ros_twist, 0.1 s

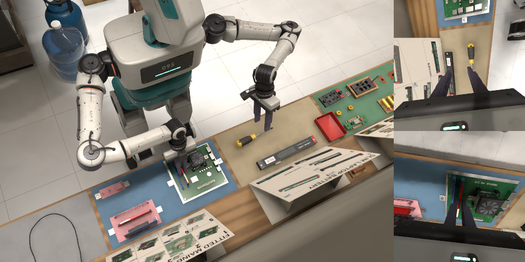R 424 -61 46, 31 -1 -95, 1 100 0, 13. L 422 297 178, 34 5 -94, -94 -9 -34, 50. Base. Camera 770 -302 1335, -34 27 -90, 46 89 9

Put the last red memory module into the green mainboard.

right_twist: {linear: {x: 0.001, y: 0.001, z: 0.134}, angular: {x: 0.00, y: 0.00, z: 0.00}}
right_gripper: {position: 0.013}
left_twist: {linear: {x: 0.000, y: 0.000, z: 0.000}, angular: {x: 0.00, y: 0.00, z: 0.00}}
left_gripper: {position: 0.050}
cmd_vel: {linear: {x: 0.000, y: 0.000}, angular: {z: 0.00}}
